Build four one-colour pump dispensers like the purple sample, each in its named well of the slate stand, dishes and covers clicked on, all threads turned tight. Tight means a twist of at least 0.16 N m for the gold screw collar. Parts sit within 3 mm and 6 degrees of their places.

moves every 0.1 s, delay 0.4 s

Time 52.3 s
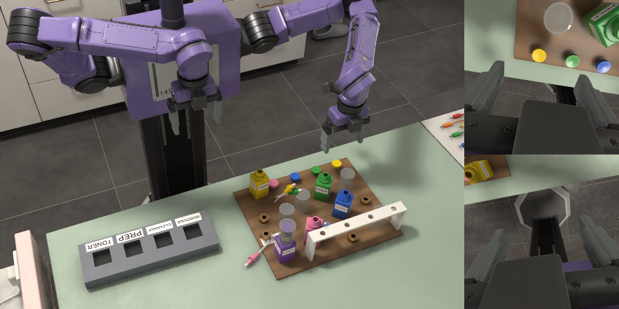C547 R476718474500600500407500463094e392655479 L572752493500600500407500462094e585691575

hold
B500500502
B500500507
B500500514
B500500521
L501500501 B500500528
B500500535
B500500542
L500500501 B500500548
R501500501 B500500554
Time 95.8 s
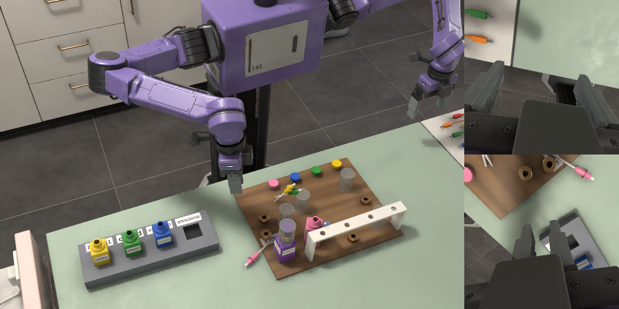C547 R501742446511599493491494401022e424692493 L637752527500600500409500458094e647691610

R543510517501510495500
R527508510
hold
hold
hold
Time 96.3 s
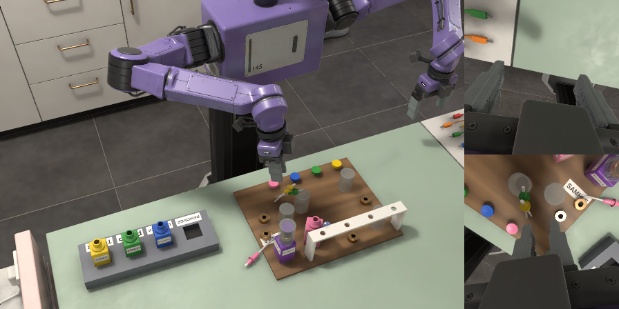C547 R527743456518598490468496405022e438685487 L637753527500600500409500458094e647691610

R500500500
hold
R500502500
R502509499
R503517499500501499500
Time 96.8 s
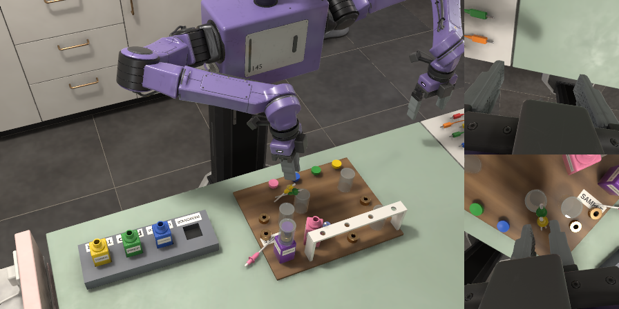C547 R535746460520597489462498408022e443684486 L637752527500600500409500458094e647691610

R505523498
R505525498
R505524498e506510494
R505521498e506510494
R504515498
R502508499
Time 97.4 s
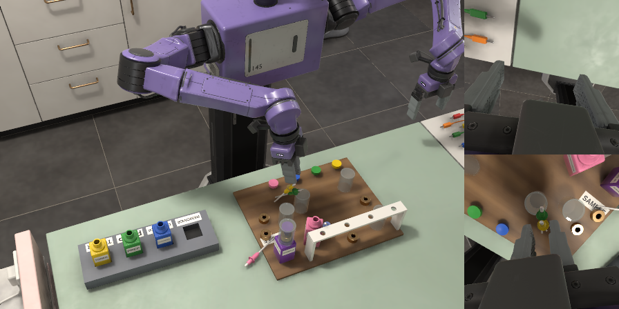C547 R536749459521597489461498408022e444685485 L637752527500600500409500458094e647691610

hold
hold
hold
R500500500500500500478
hold
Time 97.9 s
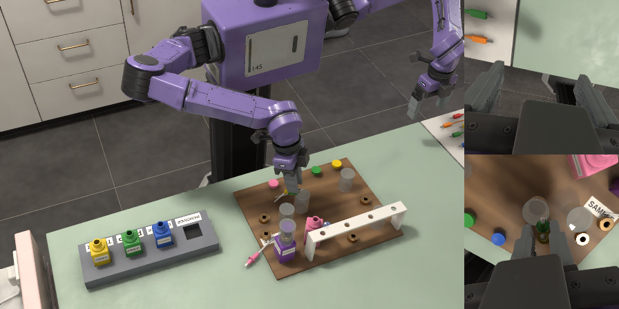C547 R538757459521597489461498408022e446688483 L637752527500600500409500458094e647691610

hold
hold
hold
hold
R497498502
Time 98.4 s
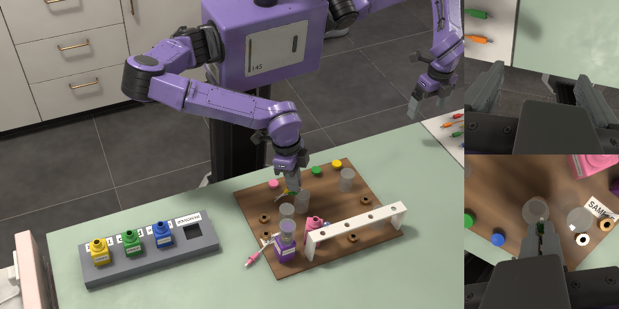C547 R538757459521597489461498408009e446688483 L637753527500600500409500458094e647691610

R495494503
R492485504
R489475504
R481467500499499499500
R471463494499499497500
R458463487499499496500e455508519
R448464481499499494500
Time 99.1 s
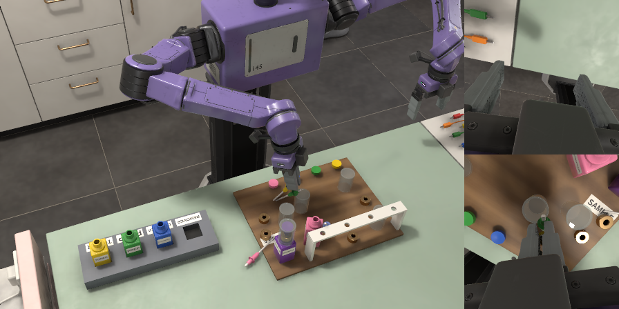C547 R537756459521597489461498408009e445688484 L637753527500600500409500458094e647691610

R441465477498498493500
R438466475498498493500
R437468475498498493500
R436470475498498494500
R435474474498498493500
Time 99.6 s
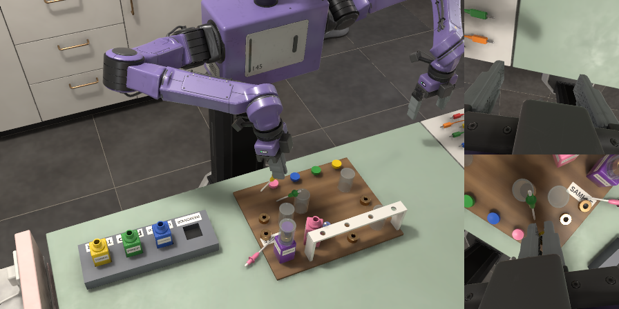C547 R526742457526596488462498408009e432688489 L637753527500600500409500458094e647691610

R433479472498498493500
R432484472498498493500
R431489472498499493500
R430493472498499493500
R430497472498499493500
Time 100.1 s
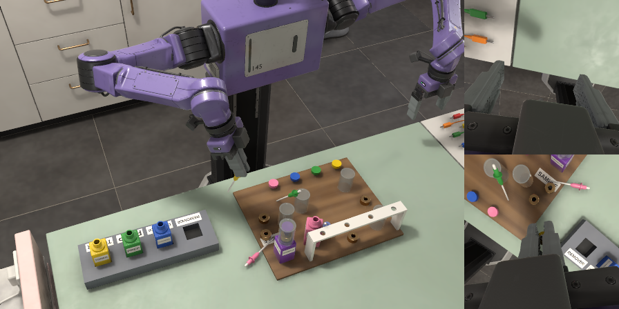C547 R502730447535592486464499407009e414697500 L637753527500600500409500458094e647691610

R430499472498498493500
R430500471497498493500
R430500471497498493500
R430500472497499493500
R429500472497499493500
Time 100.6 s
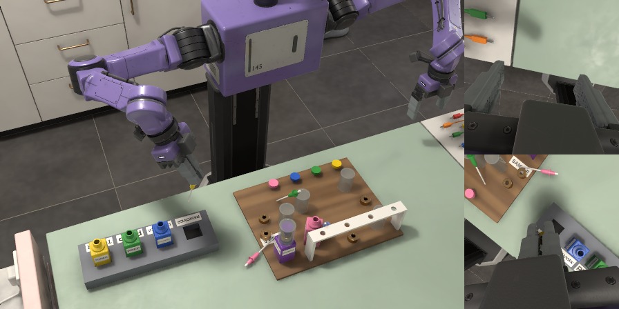C547 R475725436545588484466500406009e406707509 L637752527500600500409500458094e647691610

R430501472497499493500
R431503472497499493500
R434506474497499494500
R444509478498499495500
R457510483498500497500
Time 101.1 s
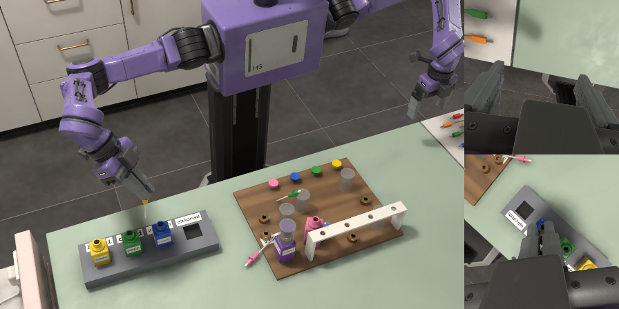C547 R451725426553583483469501405009e404710511 L637752527500600500409500458094e647691610

R473507489498500498500
R486504494
hold
hold
hold
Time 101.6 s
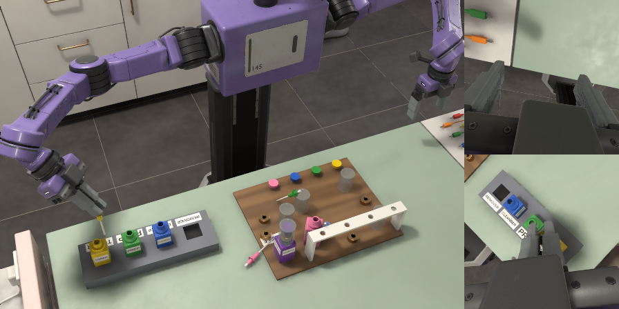C547 R426727416561577482471501404009e408705505 L637752527500600500409500458094e647691610

hold
R499504500
R499508500501500500500
R499512500
R499514500
R500519500
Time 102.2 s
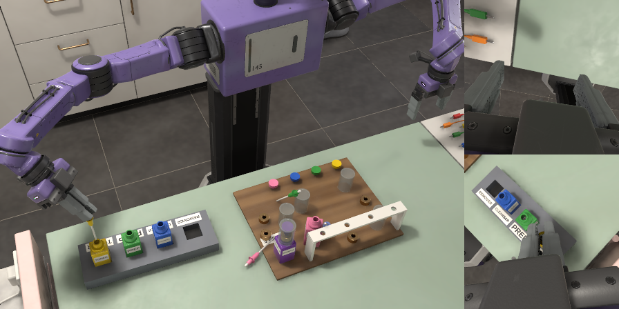C547 R421728414562576481471499404009e410704504 L637752527500600500409500458094e647691610

R500525500
R500531500
R500533500
R500531500
R500527500
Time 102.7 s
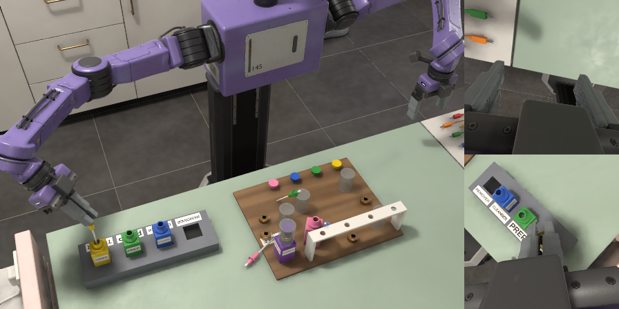C547 R421733414562576481471500404009e409705504 L637752527500600500409500458094e647691610

R500523500
R500520500
R500518500
R499515500
R499511501
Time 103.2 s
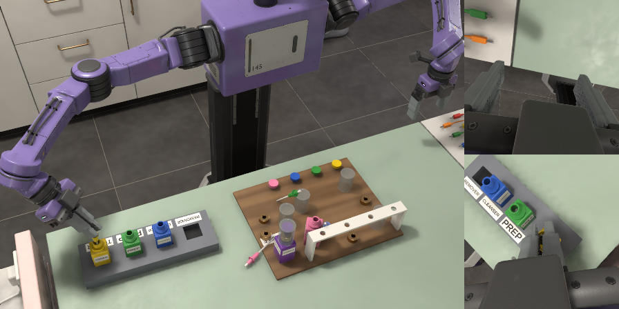C547 R421745414562576481471500404009e408708505 L637752527500600500409500458094e647691610

hold
hold
hold
hold
R500502500500500500517
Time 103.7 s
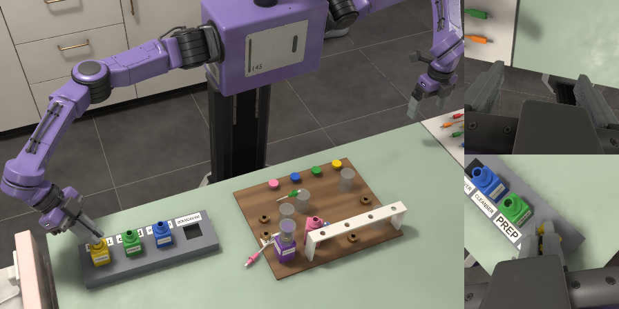C547 R421751414562576481471500404009e408709505 L637752527500600500409500458094e647691610

hold
hold
hold
hold
hold
hold
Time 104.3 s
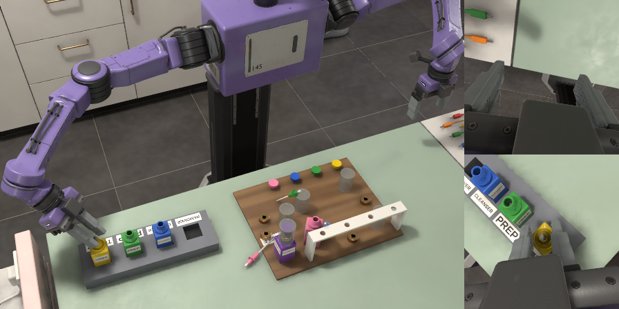C547 R421751414562576481471500404026e407710506 L637753527500600500409500458094e647691610

R497488501
R498476504
R513469509502500501500
R532471514503501504500
R551479519505501507500
R562488521506501509500
R567495522506501510500
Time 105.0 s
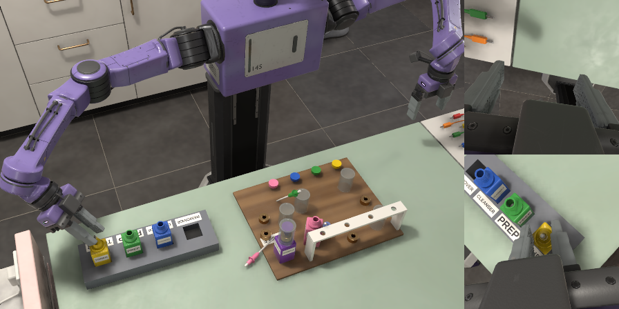C547 R421749414562576481471500404026e407709506 L637752527500600500409500458094e647691610

R569499523506501509496
R570500523506501509500
R570501524506501508500
R571501524506501508500
R571502524506501509500
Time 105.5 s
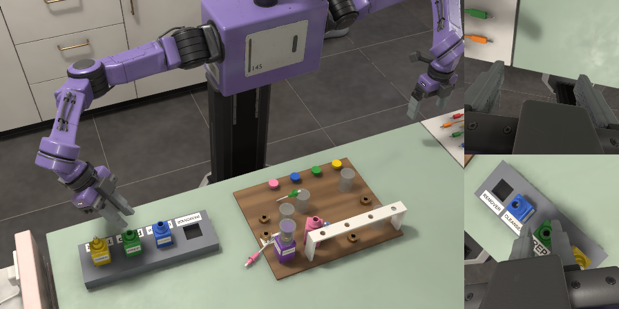C547 R440741422554583485469503405026e404712511 L637752527500600500409500458094e647691610

R571502523506501509500e514483480
R570502523506502509500
R570502523505502508500
R570501523505502508500
R570501523505501508500
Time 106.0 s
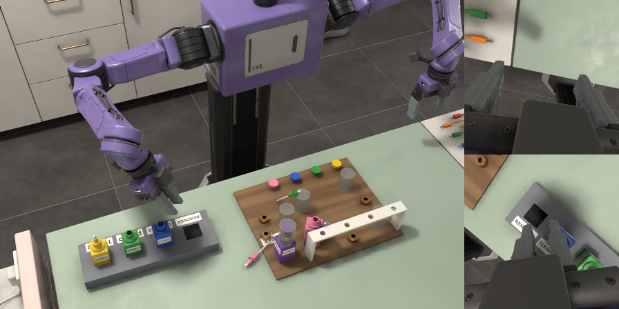C547 R468742431543590491467506406022e405710509 L637752527500600500409500458094e647691610

R570501524505501508500
R569501523505501509500e545470469
R569501523505502509500e551471470
R569502523505502509500e557473471
R569505523505502509500e562474474
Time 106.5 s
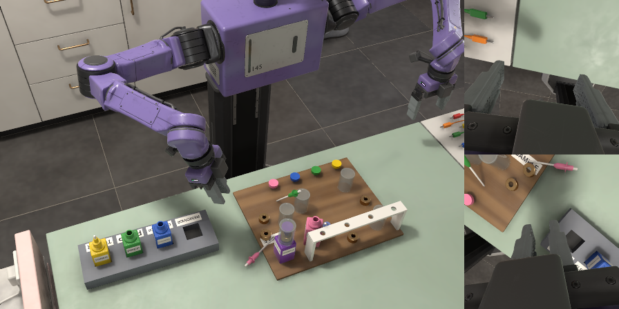C547 R495742439532595496463509407022e414700499 L637752527500600500409500458094e647691610

R568508523505502509500e565478477
R564512521504501508500
R554514518504501507500
R541513514503501505500
R525510508
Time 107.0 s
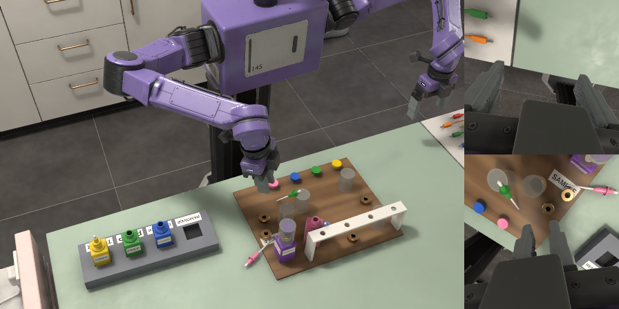C547 R519743447521598502460510409022e434689488 L637752527500600500409500458094e647691610

R513505504
hold
hold
hold
hold
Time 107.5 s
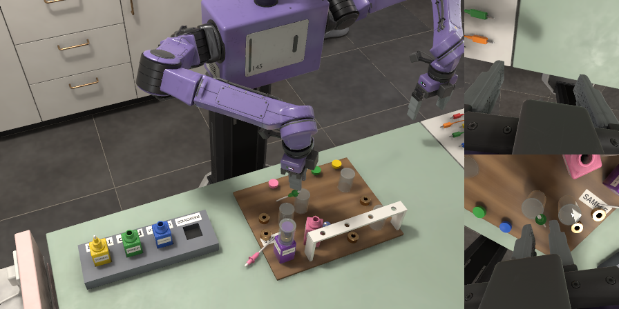C547 R539748454511599507458511410022e455684482 L637753527500600500409500458094e647691610

R501508500
R502517501
R502524502499499500500
R503526502e502512495
R503525502
R502522501500500500500
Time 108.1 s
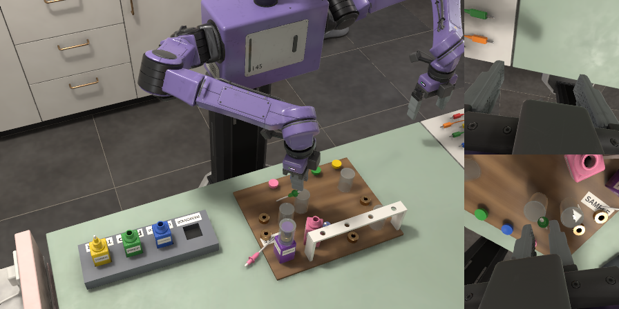C547 R540749455511599507458511410022e456684482 L637753527500600500409500458094e647691610

R501515501
hold
R500503500
R500501500
hold
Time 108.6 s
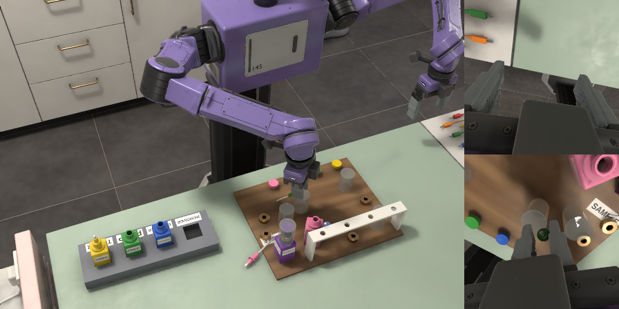C547 R541758455511599506458510410022e457688480 L637753527500600500409500458094e647691610

R500500500500500500478
hold
hold
hold
hold
hold
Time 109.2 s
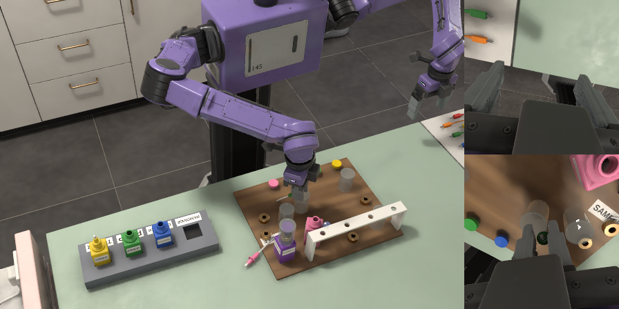C547 R541760455511599506458510410009e458689480 L637752527500600500409500458094e647691610

R498489500
R495479501
R488469499500499499500
R480466497500498497500
R466465491499495494500e460499510
R454465485499493491500e448506513
R444465481498492490500e441511517
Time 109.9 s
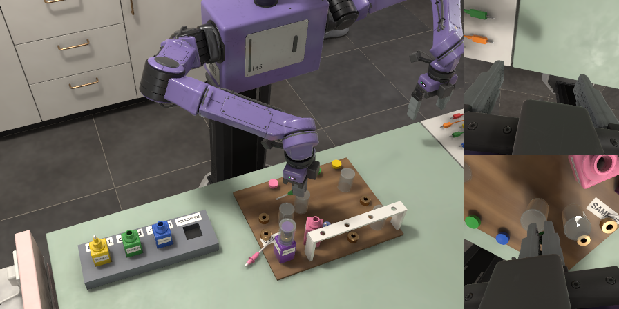C547 R540756455511599506458510410008e457687481 L637753527500600500409500458094e647691610

R439465480498492489500e441515520
R437466480498491489500e445517522
R437466479498491489500e450517524
R436469479497491489500e456520523
R435471478497491489500
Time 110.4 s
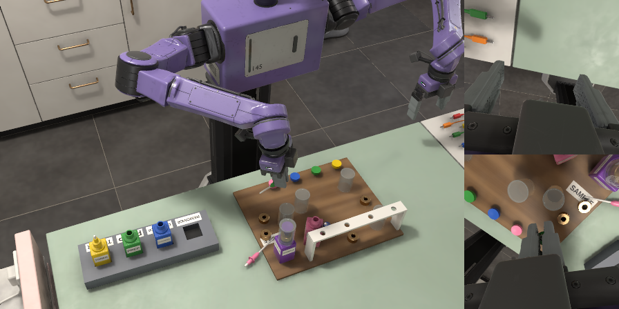C547 R526743451520598505466512407008e442687485 L637753527500600500409500458094e647691610

R434476477497491489500
R432480477496491489500
R431486476496491489500
R430490476495492489500
R429494476495492489500
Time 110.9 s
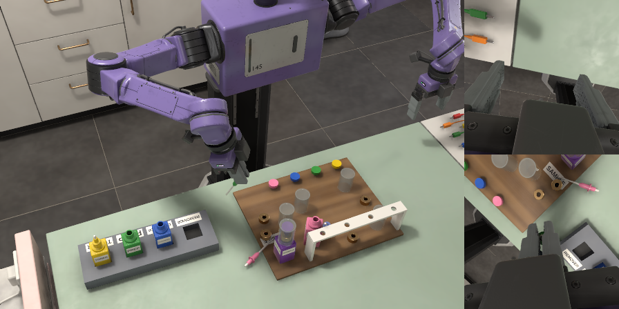C547 R501730442535594505479513403008e422694494 L637753527500600500409500458094e647691610

R429497476495492489500
R429499477495492488500
R430500477494492488500
R431503477494492488500
R434506478494493489500
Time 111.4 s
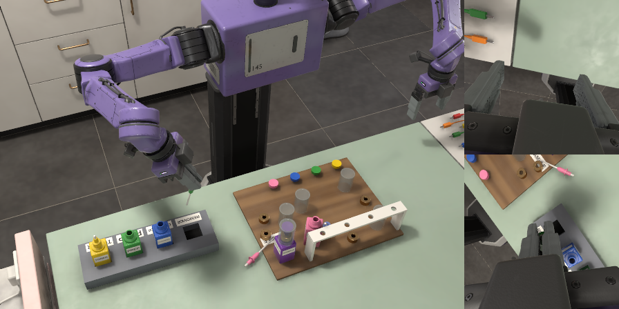C547 R478725434547588505491510401008e412701501 L637753527500600500409500458094e647691610

R444509481495495491500
R457510485496496494500
R474507491
R487504495
hold
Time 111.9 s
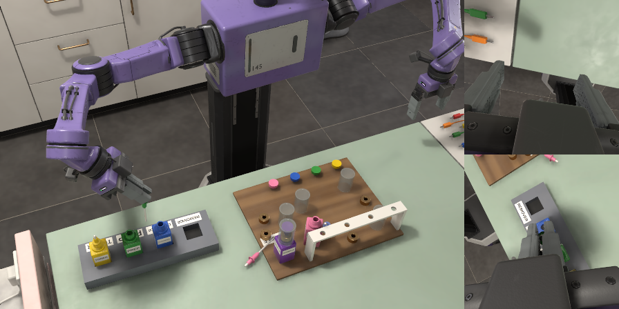C547 R448726424561579505504503400008e410704503 L637752527500600500409500458094e647691610

hold
hold
hold
R499504500500500499500
R499509500
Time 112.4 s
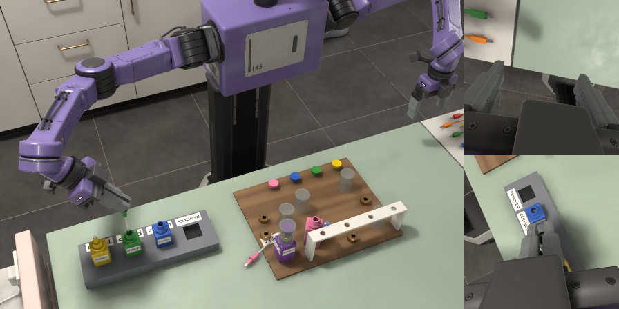C547 R439728421564577504507500400008e412703501 L637752527500600500409500458094e647691610

R499515501501500499500
R500519500501500499500
R500527500
R500534500
R500536500
R499533500
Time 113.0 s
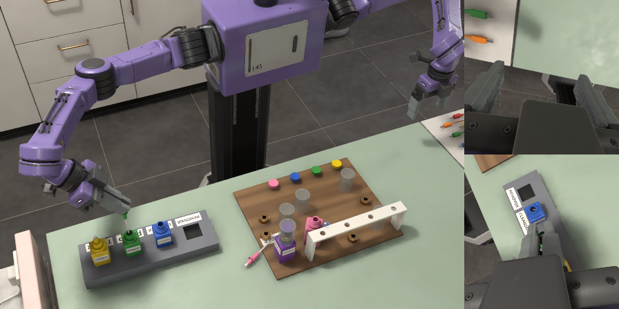C547 R439731421565576504507500400008e412704501 L637752527500600500409500458094e647691610

R499529500
R500526501
R500522501
R500518501
R499512500
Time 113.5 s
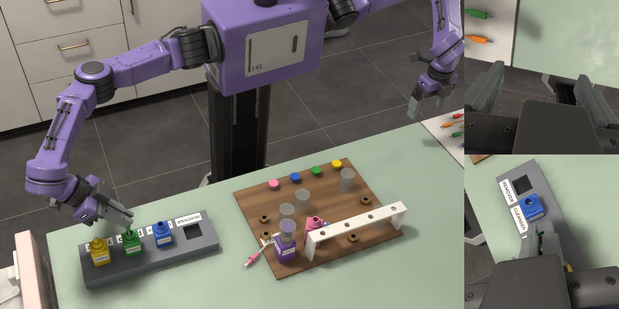C547 R439742421565576505507501400008e411707502 L637752527500600500409500458094e647691610

R500507500
hold
hold
hold
R500502500500500500518
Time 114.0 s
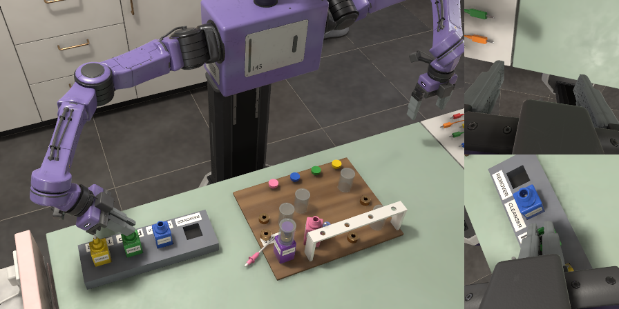C547 R439751421565576505507501400008e410708502 L637752527500600500409500458094e647691610

hold
hold
hold
hold
hold
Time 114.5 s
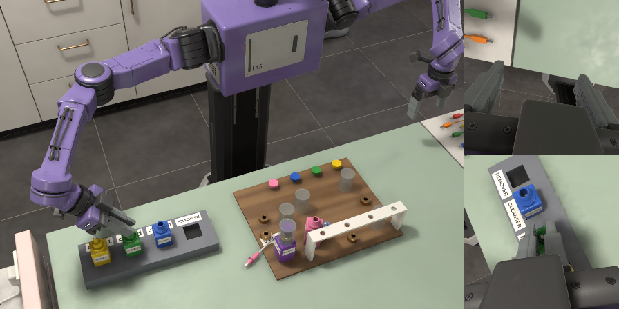C547 R439751421565576505507500400013e410709502 L637752527500600500409500458094e647691610

hold
R497488499
R497475499501502501500
R507461500507509504500
R522455502514517508500e502491498
R541458503519524511500
R555466504521528513486
R565477504522533514500
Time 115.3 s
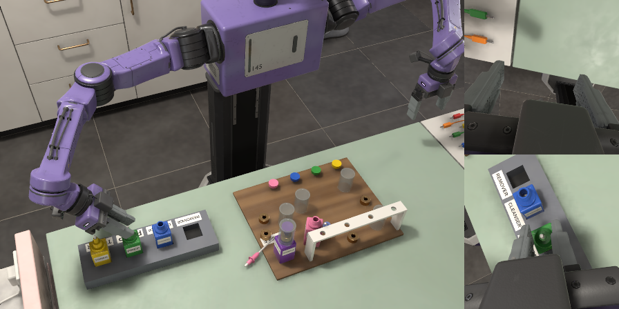C547 R439749421565576504506500400026e410708502 L637752527500600500409500458094e647691610

R569486505522536515500
R571494505522538515500
R571498505520538515500
R572500505518537514500e526479481
R572501505516537514500
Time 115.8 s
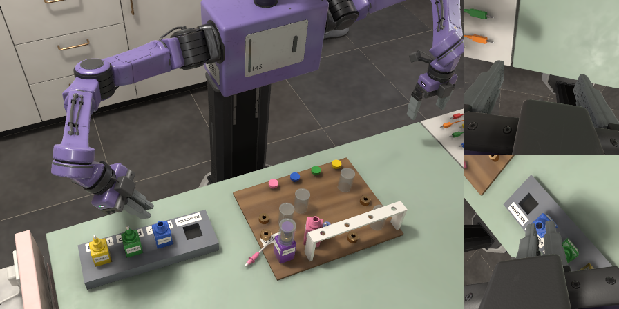C547 R453734422556583504476521405012e412704501 L637752527500600500409500458094e647691610

R572501505515537513500
R572501505514538513500
R571501505512538513500
R572501505511539513500
R571501505509539513500e563472484
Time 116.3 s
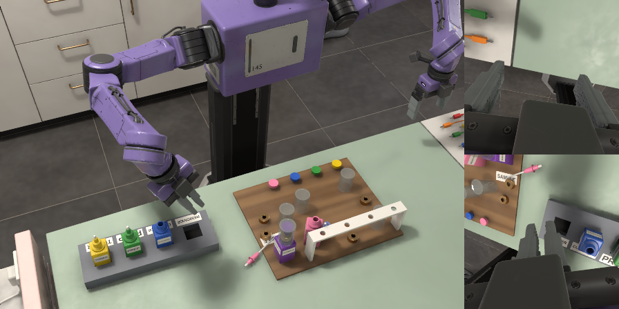C547 R481733424539592504430533437012e420696495 L637752527500600500409500458094e647691610

R572500505508539513500e570475486
R571502504507540513500e575480490
R572505504505541513500e582485493
R570511504504542514500e586494497
R569517504503542514500
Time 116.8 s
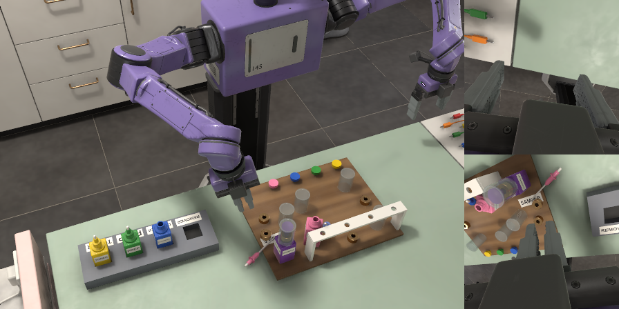C547 R506733426525597504405526481012e440684487 L637752527500600500409500458094e647691610

R564525505501541514500
R559531504500539513500
R548531504498533511500
R536527502498525508500
R521518501498516505500
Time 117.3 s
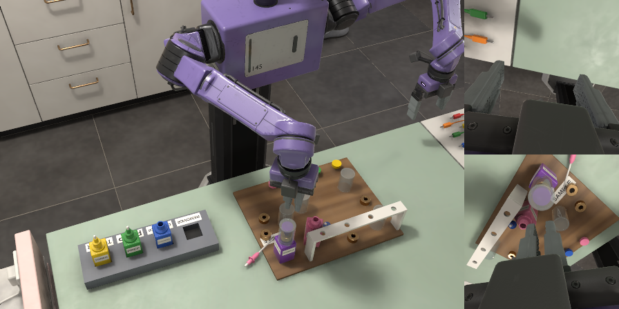C547 R536736427507600504408505540012e472679484 L637753527500600500409500458094e647691610

R510510500499508502500
hold
R500501500
hold
hold
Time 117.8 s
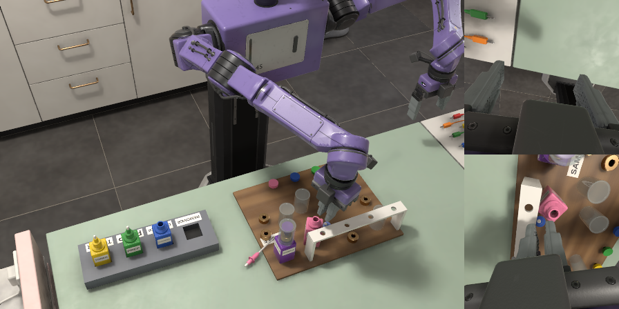C547 R554747429493600503433493574012e498689487 L637753527500600500409500458094e647691610

R500506500
R499513500
R499518500
R499517500
R499515500
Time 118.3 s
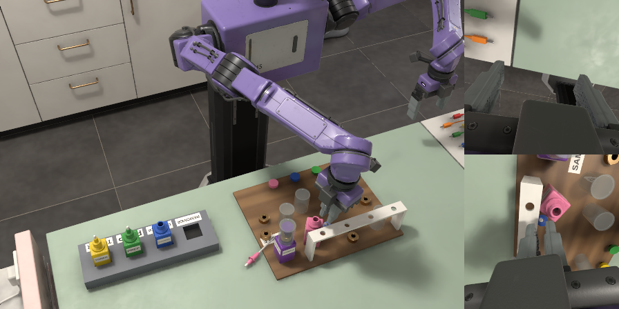C547 R554748429493600503435493576012e499690487 L637753527500600500409500458094e647691610

R499513500
R499509500
hold
hold
hold
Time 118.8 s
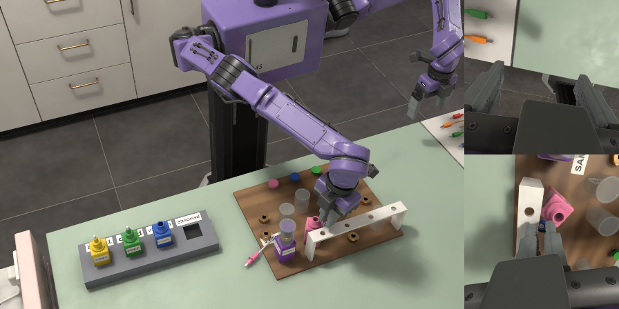C547 R554753429493600503435493576012e499691487 L637753527500600500409500458094e647691610

hold
R500501500
hold
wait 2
R500500501500500500488
hold
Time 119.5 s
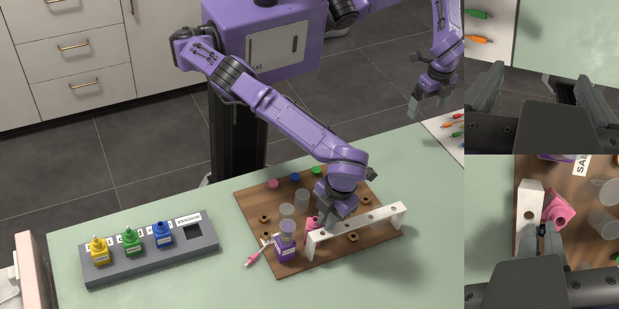C547 R554755429493600503435493576012e499692486 L637753527500600500409500458094e647691610

hold
hold
hold
hold
R501498502
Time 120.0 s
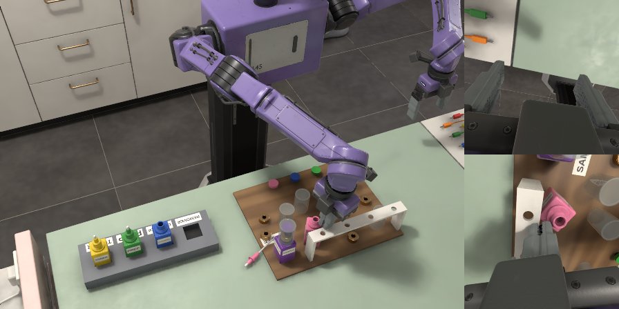C547 R554756429493600503435493576004e499692486 L637753527500600500409500458094e647691610

R502496504
R503494506
R503492507
R503488509
R503484511
R502481512e493487502
R502481512
R501486509
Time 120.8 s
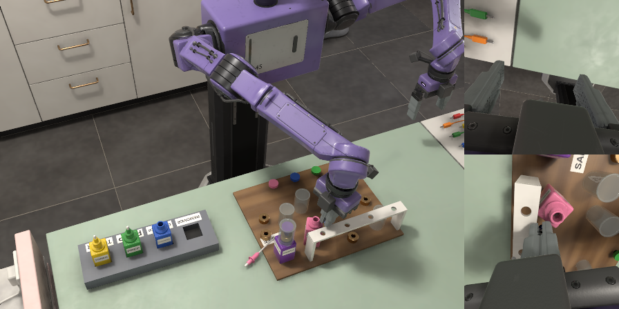C547 R555754431493600503435493576004e498690487 L637753527500600500409500458094e647691610

hold
hold
hold
hold
R495489504500501500500
